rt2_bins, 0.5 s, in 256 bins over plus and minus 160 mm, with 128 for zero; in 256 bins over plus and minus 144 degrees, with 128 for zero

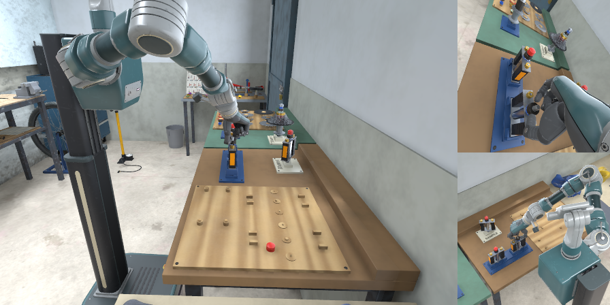R 455 7 114, 0 -1 -100, 43 90 -1, 15, tips 17 26 106, 17 68 108, 7 44 71, -10 41 61, -22 40 56. Base. Camera 498 -869 440, -6 92 -38, 100 7 1

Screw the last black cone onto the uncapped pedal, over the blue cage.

0 128 129 128 128 128 150 217 128 128 128 128 128 128 128 128 129 128 128 131 129 128 130 128 128 128
